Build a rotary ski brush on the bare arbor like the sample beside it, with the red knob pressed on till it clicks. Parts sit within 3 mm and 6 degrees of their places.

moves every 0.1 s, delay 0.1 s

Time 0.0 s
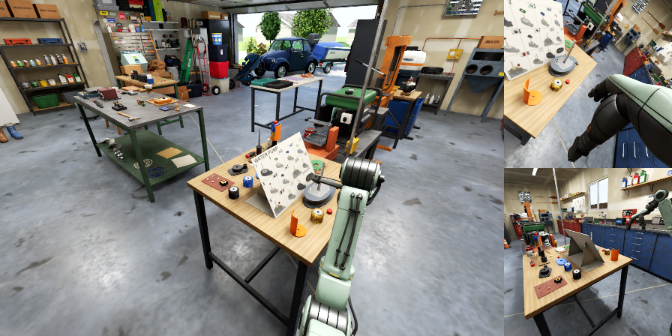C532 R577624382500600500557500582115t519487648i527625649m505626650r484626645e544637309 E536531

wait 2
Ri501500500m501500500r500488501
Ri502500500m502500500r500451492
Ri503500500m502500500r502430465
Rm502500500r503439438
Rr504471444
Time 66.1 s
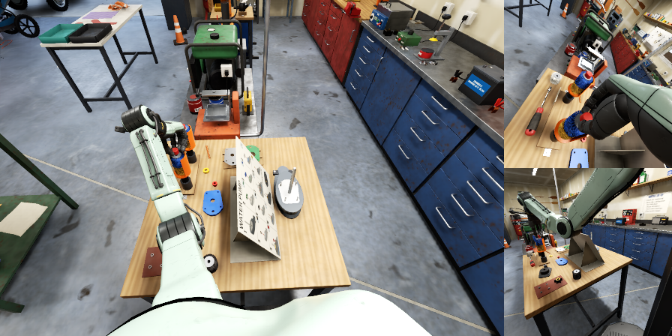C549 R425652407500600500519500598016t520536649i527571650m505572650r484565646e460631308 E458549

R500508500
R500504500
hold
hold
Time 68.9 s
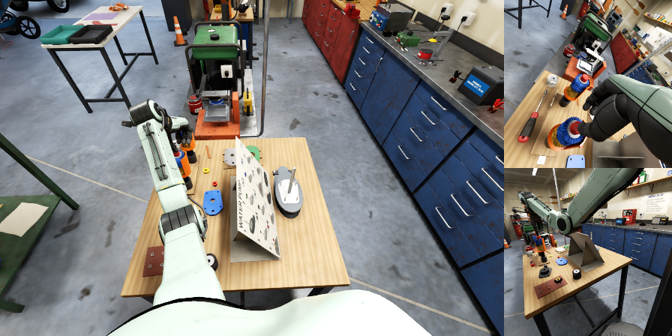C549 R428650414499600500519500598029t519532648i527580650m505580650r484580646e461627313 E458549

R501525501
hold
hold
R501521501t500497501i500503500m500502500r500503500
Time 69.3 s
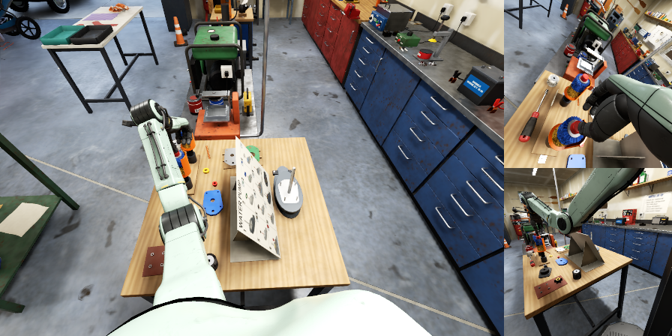C549 R427650414498600500519501598028t520533648i527580650m505580650r484580646e461627314 E458549

R500515501t500492501i500506500m500506500r500507500
R500504501t499487501i500509500m500509500r500510500
R500492500t499483501i500511500m500511500r500511500
R502477496t500481500i500510500m500510500r500510500
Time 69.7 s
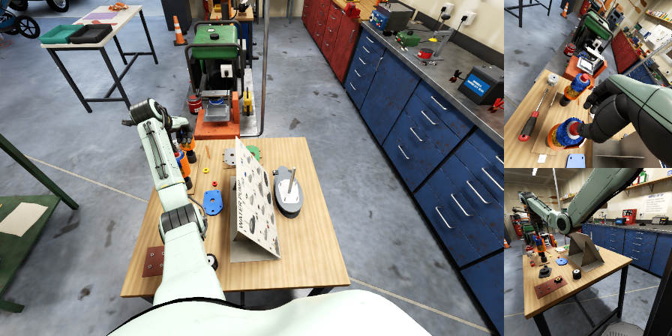C549 R428650413499600499519502598039t520528648i527585650m505586650r484586646e462627312 E458549

R504464491t500492500
R505464487t500500499
R504471488t500504500
R503481493
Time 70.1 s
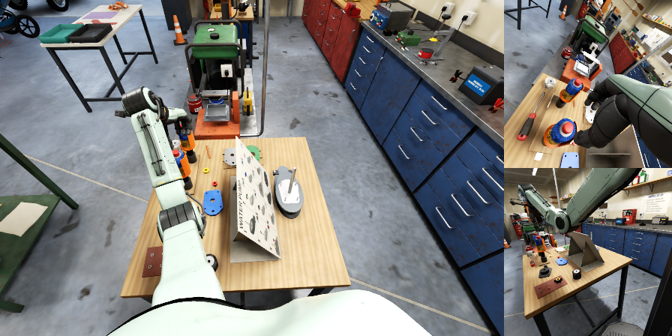C549 R430637410500600501519500598063t519513649i528595650m505595650r484596646e461625313 E458549

R501489496t500502500
R501495497
hold
hold
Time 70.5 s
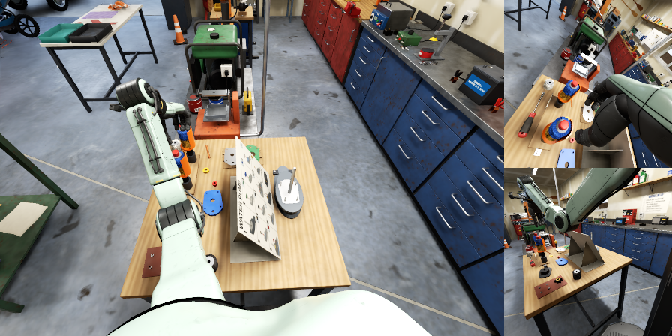C549 R431631407500600500519500598060t519516649i528595650m505596650r484596646e460624313 E458549

hold
hold
hold
hold
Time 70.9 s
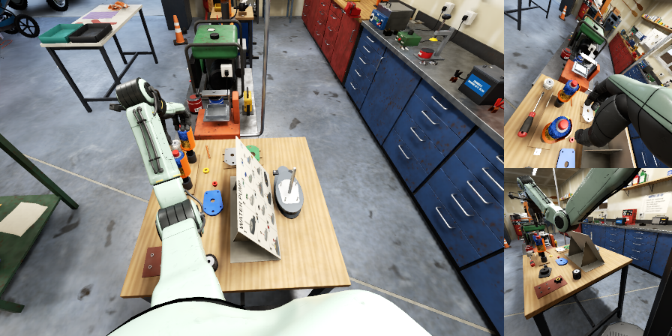C549 R431631407500600500519500598059t519517649i528595650m505596650r484596646e460624313 E458549

R500500500
hold
hold
hold
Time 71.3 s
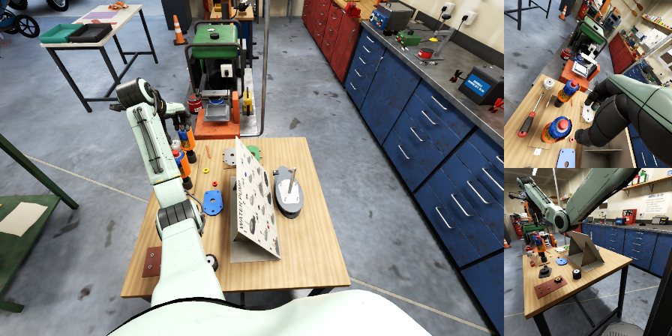C549 R431631407500600500519500598059t519517649i528595650m505596650r484596646e460624313 E458549

hold
hold
hold
hold
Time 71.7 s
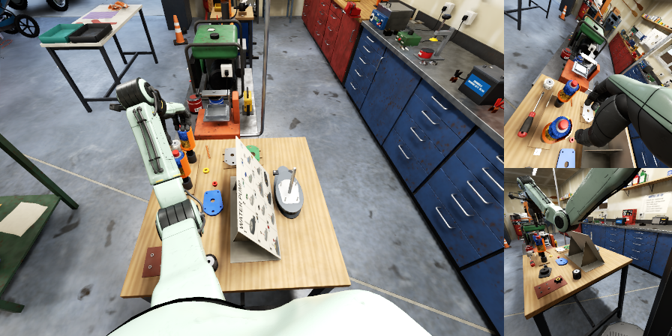C549 R431632407500600500519500598059t519517649i528595650m505596650r484596646e460624313 E458549

done
